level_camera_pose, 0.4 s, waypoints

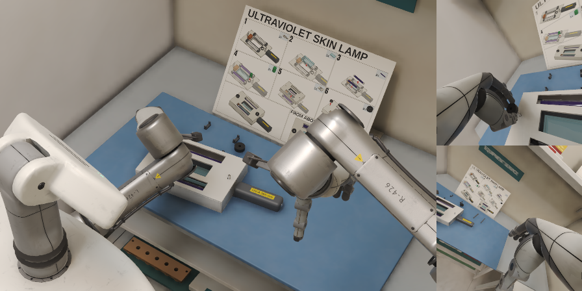R 185 947 820, 0 100 0, 60 0 80, 104, tips 9 -10 133, 25 112 135, 7 113 135, -11 113 131. L -124 1214 1262, -6 97 26, 24 26 -93, 19, tips 16 -33 134, 25 -69 135, 7 -68 135, -12 -47 60. Base. Camera 1315, 1 70 72, 100 -2 0
R546737455500600500560500580104t500500500i500500500m500500500r500500500 L469803566494597526524526407019t500500500i500500500m500500500r500500500 B500500500

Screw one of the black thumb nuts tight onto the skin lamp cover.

L469804565493597525524526406005t500485496i499506498m500507497r500501500
